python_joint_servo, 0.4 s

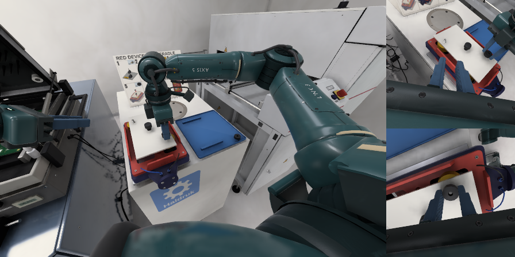R joints 104 32 -94 102 -77 91 166, 440 -101 130, 0 0 -100, -99 12 0, 28. L joints 97 62 -82 125 -95 45 20, 468 102 227, 53 -65 -55, -77 -64 1, 20. Torso joints 379. Base. Head -27 40. Camera 105 -38 426, 68 -34 -65, -45 -89 0
right.servo_j([1.820, 0.555, -1.649, 1.774, -1.352, 1.580, 2.903])
right.gripper.move(0.028)
left.servo_j([1.697, 1.080, -1.431, 2.180, -1.658, 0.786, 0.346])
left.gripper.move(0.020)
torso.move(0.379)
base.move(0.000, 0.000, 0.000)
head.move(-0.467, 0.704)

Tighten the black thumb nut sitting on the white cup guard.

right.servo_j([1.768, 0.555, -1.587, 1.776, -1.391, 1.628, 2.010])
right.gripper.move(0.043)
